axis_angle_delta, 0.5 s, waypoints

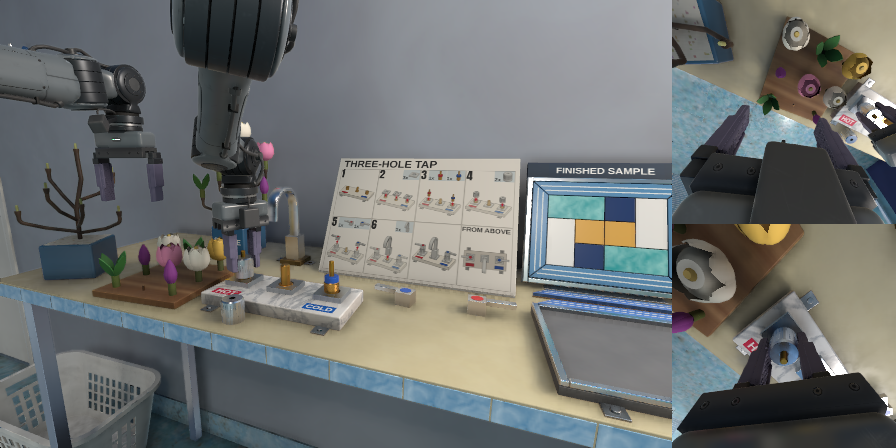R 375 -56 65, 0 0 -100, 73 -69 0, 37. L 390 172 197, 0 0 -100, 0 -100 0, 94. Base. Camera -267 -299 275, 98 9 -20, 9 -100 0

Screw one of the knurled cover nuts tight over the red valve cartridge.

right position: -0.1 -0.1 -0.1; rotation: 0.00 0.00 -1.00 20.9; gripper: 4.7
left position: 0.0 0.0 0.0
